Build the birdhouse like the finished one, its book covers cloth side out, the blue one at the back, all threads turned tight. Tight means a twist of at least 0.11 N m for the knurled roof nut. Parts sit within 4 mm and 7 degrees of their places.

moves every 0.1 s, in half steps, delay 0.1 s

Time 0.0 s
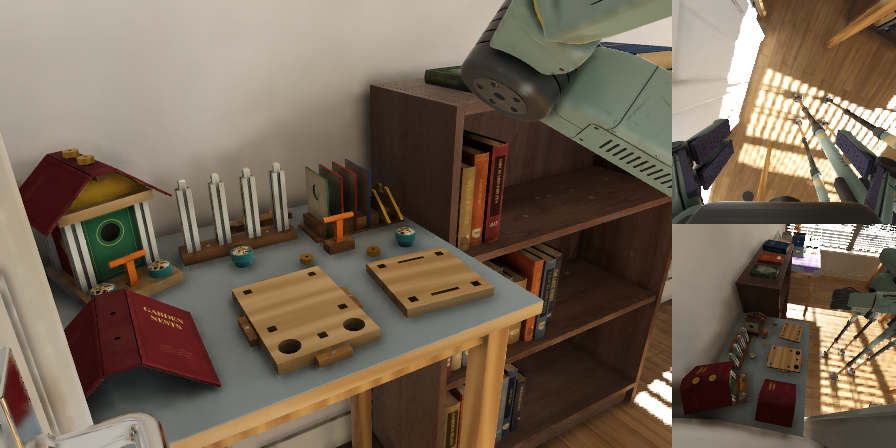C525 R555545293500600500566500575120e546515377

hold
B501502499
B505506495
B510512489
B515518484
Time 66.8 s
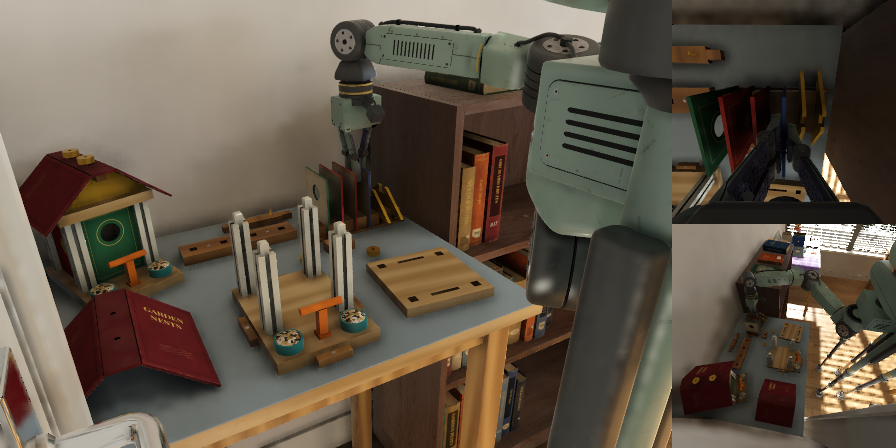C525 R507579491499600500589501546003e579528436

R499430498e485462492
R499406496502498499500e478450487
R496388493502496499500e471448485
R494376490499492498500e463448484
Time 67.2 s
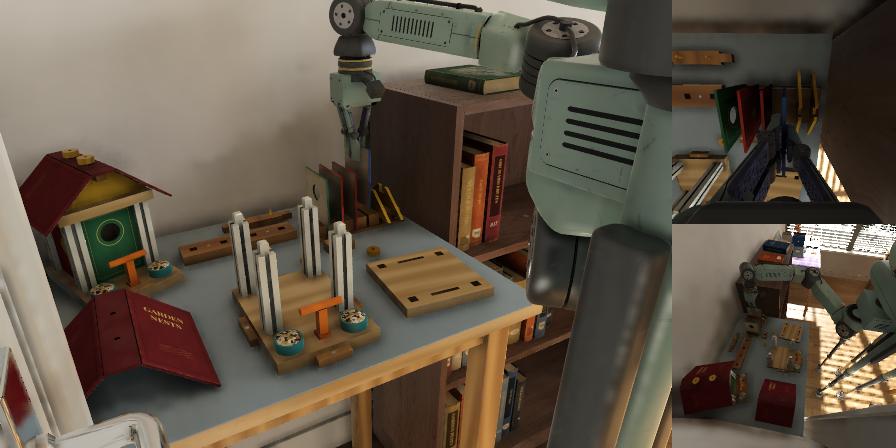C525 R507563490500600500588500547003e575519434

R484378472499480498500e463448482
R470396444500462500500e475454480
R458420417500446500500e487464482
R450448398499432498500e494476487
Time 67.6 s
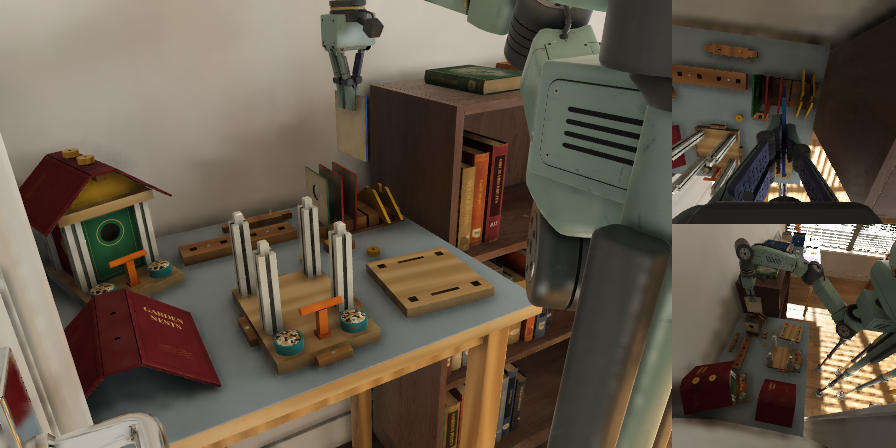C525 R502538482500600500577500564003e569509430

R443470388499424498500e493486492
R441480382500420500500e490494498
R440482380500420500500e482496500
R438484379497418500500e470498502
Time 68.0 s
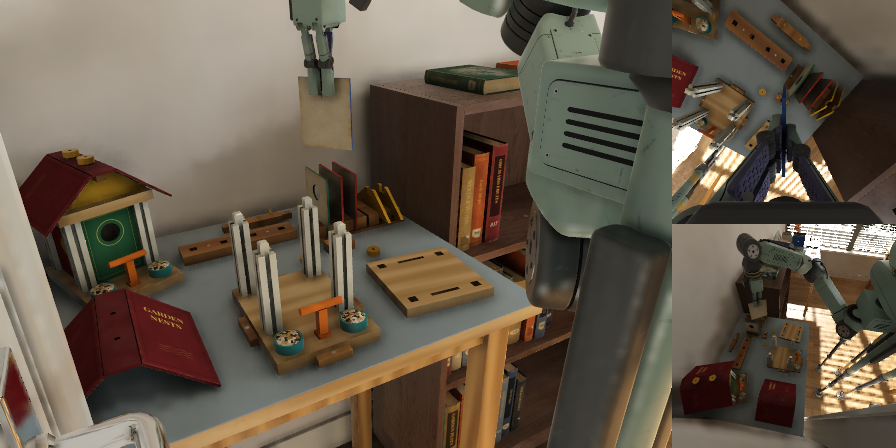C525 R491532458500600501531499595003e567507428

R440492380497420500500e460502505
R441508385497422500500e458510510
R448528400500430500500
R460546423500448500500
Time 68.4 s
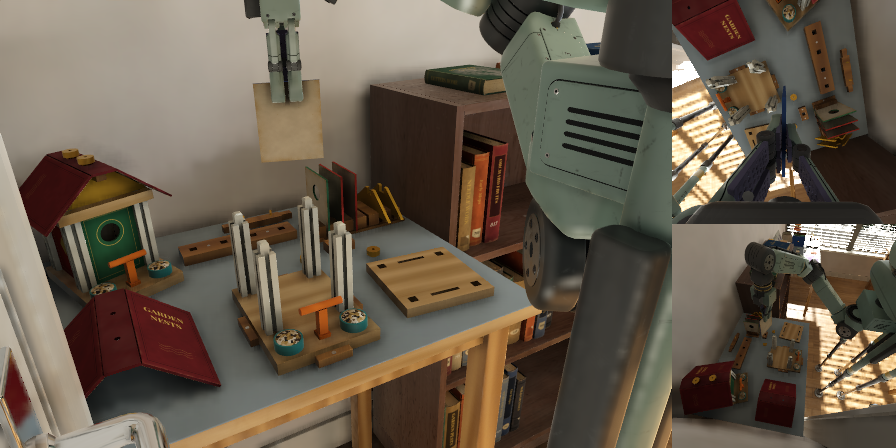C525 R479530435500600501480499598003e561507429

R475552450497468500500
R488542476497484500500
R495526494
hold
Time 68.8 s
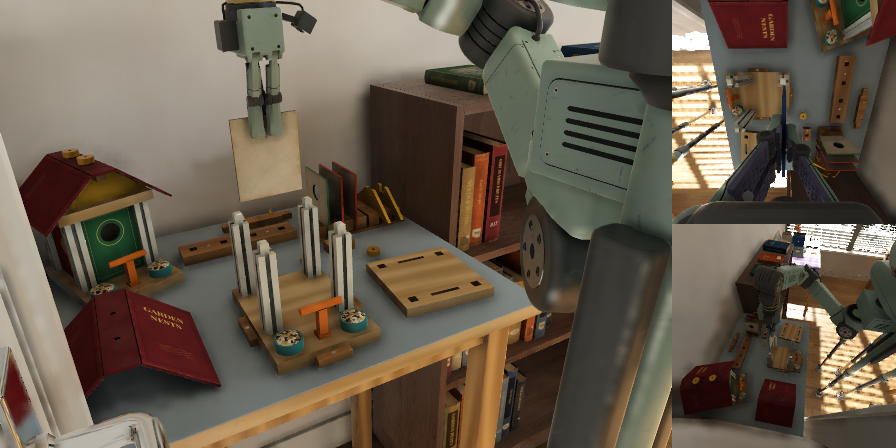C525 R473540424501600501454499589003e556513433

hold
R500500500
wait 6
R503502500500498500500
R504504499
R506508500
